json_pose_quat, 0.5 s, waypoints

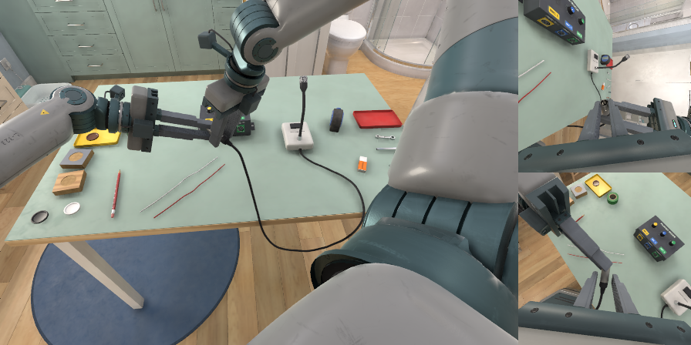R 508 -328 1002, 35 11 -93, 11 -99 -7, 34. L 541 -316 1007, -45 -80 -38, -9 -39 92, 18. Camera 112 -58 1398, 48 -47 -74, -70 -71 0
{"right": {"position": [0.508, -0.328, 1.002], "rotation": [0.045, -0.981, -0.050, -0.183], "gripper": 0.034}, "left": {"position": [0.541, -0.316, 1.007], "rotation": [0.528, 0.815, -0.167, -0.170], "gripper": 0.018}}

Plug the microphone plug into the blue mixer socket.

{"right": {"position": [0.507, -0.327, 1.001], "rotation": [-0.050, -0.978, -0.053, -0.195], "gripper": 0.031}, "left": {"position": [0.541, -0.317, 1.009], "rotation": [0.449, 0.865, -0.129, -0.183], "gripper": 0.000}}
